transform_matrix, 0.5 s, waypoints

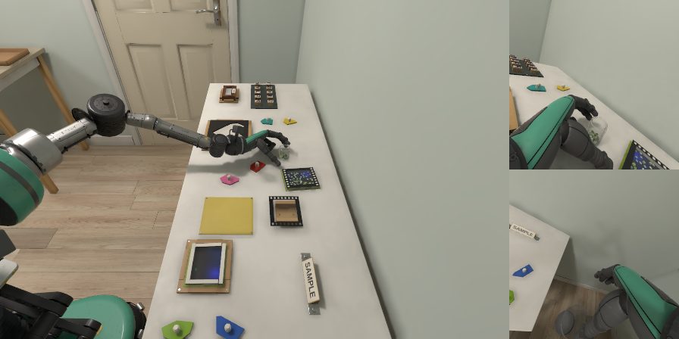R 572 -98 1044, 0 -1 -100, 99 -11 0, 96, tips 15 -12 123, 21 106 124, 4 106 125, -13 107 122, -28 104 102. L 688 652 831, 89 -7 -44, -18 -96 -21, 74, tips 15 8 124, 24 -81 125, 6 -82 125, -10 -40 66, -21 -39 59. Base. Camera 730 -74 1410, -14 72 -68, 98 20 1
right matrix: 0.106 0.994 -0.001 0.572 0.994 -0.106 -0.007 -0.098 -0.007 0.000 -1.000 1.044; gripper: 0.096; thumb: 0.015 -0.012 0.123; index: 0.021 0.106 0.124; middle: 0.004 0.106 0.125; ring: -0.013 0.107 0.122; little: -0.028 0.104 0.102
left matrix: 0.414 -0.177 0.893 0.688 -0.264 -0.962 -0.069 0.652 0.871 -0.208 -0.445 0.831; gripper: 0.074; thumb: 0.015 0.008 0.124; index: 0.024 -0.081 0.125; middle: 0.006 -0.082 0.125; ring: -0.010 -0.040 0.066; little: -0.021 -0.039 0.059
base: 0.000 0.000 0.000

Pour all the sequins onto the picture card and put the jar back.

left matrix: 0.414 -0.177 0.893 0.687 -0.265 -0.962 -0.068 0.652 0.871 -0.208 -0.445 0.831; gripper: 0.065; index: 0.024 -0.071 0.125; middle: 0.006 -0.072 0.125; little: -0.021 -0.038 0.058
